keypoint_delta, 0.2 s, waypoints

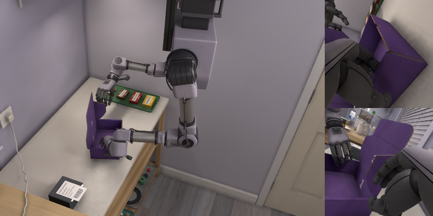R -221 1232 1500, -2 86 -51, -46 -46 -76, 26, tips 16 29 123, 22 68 125, 5 71 125, -13 70 122, -33 71 110. L -193 1323 1220, -48 86 14, -3 14 -99, 32, tips 15 -23 124, 23 -70 126, 5 -71 126, -13 -71 121, -33 -71 109. Base. Camera 1380, 5 64 77, 100 -7 0

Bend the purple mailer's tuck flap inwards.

R547509477454510537470509519t500496501i500499500m500499500r500500500l500500500 L509486499501500507501500498t500500499i500500500m500500500r500500500l499500500
